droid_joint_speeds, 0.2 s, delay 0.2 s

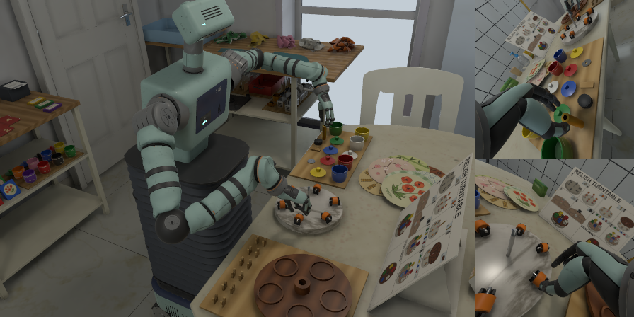R joints 39 46 -41 124 56 -91 92, 466 -108 826, -1 24 -97, 100 9 1, 20, tips 13 17 104, 12 62 106, 6 37 54. L joints -23 72 23 112 114 -65 -21, 358 451 841, 0 0 -100, -79 62 0, 32, tips 13 -18 104, 20 -62 105, 5 -62 105. Torso joints 203. Base. Camera 819 -1021 1637, -44 72 -53, 87 48 -7

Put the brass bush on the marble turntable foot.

[0.02, 0.47, 0.20, -0.35, 0.60, 0.67, -1.30, 0.73, 0.000, 0.000, 0.000, 0.000, 0.000, 0.000, -0.005, 0.000, 0.010, 0.00, 0.00, 0.00, -0.01, 0.01, 0.00, -0.01, 0.60, 0.000, 0.000, 0.000, 0.000, 0.000, 0.000, 0.000, 0.000, 0.000, 0.000, 0.000, 0.000, 0.00]
